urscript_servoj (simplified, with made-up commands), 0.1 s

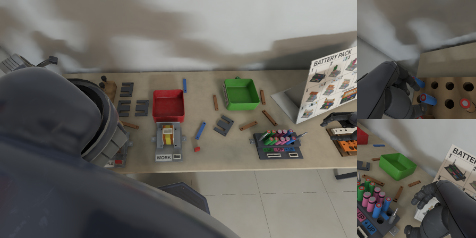R joints 37 68 -50 23 98 -85 -76, 614 -301 993, -8 32 -94, 55 80 23, 40, tips 15 19 125, 24 74 126, 6 74 125, -10 40 66, -21 39 60. L joints 91 53 -15 44 20 -59 -14, 185 829 943, 0 0 -100, -37 -93 0, 13, tips 15 -27 125, 16 -66 125, 6 -43 74, -10 -40 66, -21 -39 59. Torso joints 683. Base. Head 34 60. Camera 88 38 1526, 41 27 -87, 55 -83 0
right: servoj([0.6387, 1.1839, -0.8689, 0.4084, 1.7061, -1.4903, -1.3347])
right: rq_move(150)
right: set_thumb([0.015, 0.019, 0.125])
right: set_index([0.024, 0.074, 0.126])
right: set_middle([0.006, 0.074, 0.125])
right: set_ring([-0.010, 0.040, 0.066])
right: set_little([-0.021, 0.039, 0.060])
left: servoj([1.5816, 0.9179, -0.2675, 0.7608, 0.3565, -1.0310, -0.2416])
left: rq_move(220)
left: set_thumb([0.015, -0.027, 0.125])
left: set_index([0.016, -0.066, 0.125])
left: set_middle([0.006, -0.043, 0.074])
left: set_ring([-0.010, -0.040, 0.066])
left: set_little([-0.021, -0.039, 0.059])
set_torso([0.683])
set_base([0.000, 0.000, 0.0000])
set_head([0.5858, 1.0557])

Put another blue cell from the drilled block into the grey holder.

right: servoj([0.6380, 1.1842, -0.8688, 0.4068, 1.7062, -1.4902, -1.3353])
right: set_ring([-0.010, 0.040, 0.067])
left: servoj([1.5740, 0.9026, -0.2641, 0.7261, 0.3563, -0.9815, -0.2533])
left: rq_move(242)
left: set_thumb([0.015, -0.033, 0.125])
left: set_index([0.016, -0.062, 0.125])
left: set_little([-0.021, -0.039, 0.060])
set_base([0.000, 0.000, 0.0004])
set_head([0.5870, 1.0551])
